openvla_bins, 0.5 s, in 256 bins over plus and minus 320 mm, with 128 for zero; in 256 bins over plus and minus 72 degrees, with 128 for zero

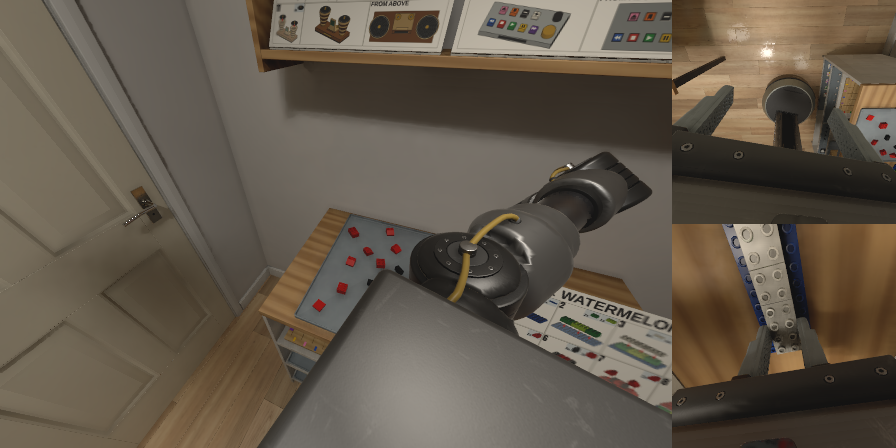R 579 163 808, 1 75 66, 31 -63 71, 31. L -543 107 195, 0 75 66, 58 -54 61, 110. Base. Head -54 41. Camera 692, 0 -75 -66

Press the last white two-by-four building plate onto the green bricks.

127 125 125 128 128 128 106 128 128 128 128 128 128 255 128 128 128 128 128
